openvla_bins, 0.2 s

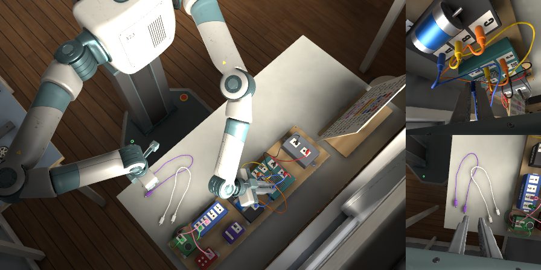R -193 169 1443, 7 38 92, 67 67 -33, 22. L 254 200 1523, 74 11 66, -22 -89 39, 11. Base. Camera 1589, -7 -38 -92

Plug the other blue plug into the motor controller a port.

128 128 128 128 128 128 43 127 128 130 128 128 128 1 128 128 128
